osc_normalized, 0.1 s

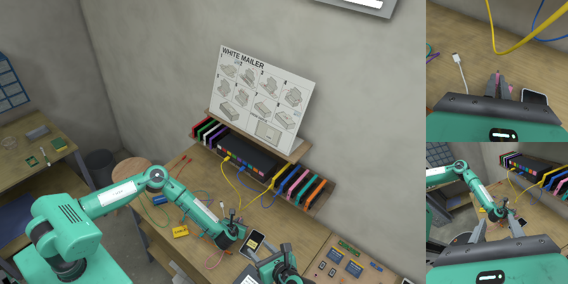R 494 -336 354, 31 83 -47, 94 -34 0, 50. L 693 -115 39, 78 25 -57, 30 -95 0, 8. Base. Camera 72 -541 1256, 52 50 -69, 69 -73 -1

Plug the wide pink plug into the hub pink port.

[0.000, 0.000, 0.000, 0.000, 0.000, 0.000, 0.09, 0.001, 0.000, 0.031, 0.000, 0.000, 0.000, 1.00, 0.000, 0.000, 0.000]
